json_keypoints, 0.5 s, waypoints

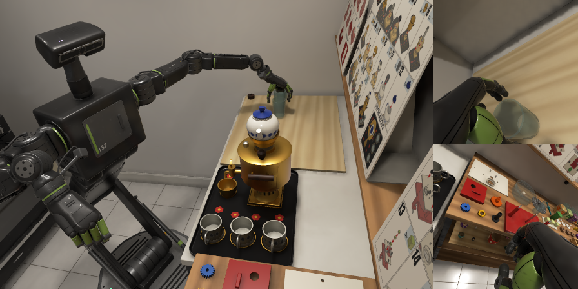R 391 -298 258, 0 0 -100, 100 0 0, 8, tips 17 31 106, 18 64 108, 7 43 74, -10 41 66, -22 39 60. L 354 773 107, -1 -1 -100, -82 -57 1, 81, tips 15 2 124, 24 -95 125, 7 -95 126, -10 -40 66, -21 -40 59. Base. Camera 959 -502 827, -52 64 -56, 82 56 -12
{"right": {"points": [391.1, -298.2, 377.5, 377.1, -298.4, 257.5, 404.6, -298.3, 257.5], "thumb": [17.5, 30.8, 106.2], "index": [17.6, 63.6, 107.8], "middle": [6.6, 43.0, 73.9], "ring": [-10.2, 40.5, 66.1], "little": [-21.7, 38.8, 59.5]}, "left": {"points": [354.3, 773.2, 226.9, 311.9, 743.7, 107.3, 395.3, 801.3, 106.5], "thumb": [14.9, 1.6, 124.2], "index": [24.2, -94.6, 125.3], "middle": [6.7, -95.0, 125.5], "ring": [-9.8, -40.3, 65.8], "little": [-21.0, -39.6, 59.1]}, "base": [0.0, 0.0, 0.000]}

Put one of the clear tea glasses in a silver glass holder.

{"right": {"points": [391.2, -298.5, 377.4, 377.1, -298.7, 257.4, 404.8, -298.6, 257.3], "thumb": [16.8, 30.7, 106.9], "index": [17.6, 63.5, 107.7], "middle": [6.6, 43.0, 74.1], "ring": [-10.2, 40.6, 66.3], "little": [-21.5, 38.8, 59.5]}, "left": {"points": [353.2, 773.7, 219.4, 315.9, 746.8, 99.7, 390.5, 798.3, 99.2], "thumb": [14.9, -4.4, 124.2], "index": [24.2, -89.6, 125.3], "middle": [6.7, -90.0, 125.5], "ring": [-9.8, -40.4, 65.5], "little": [-21.5, -39.6, 58.4]}}
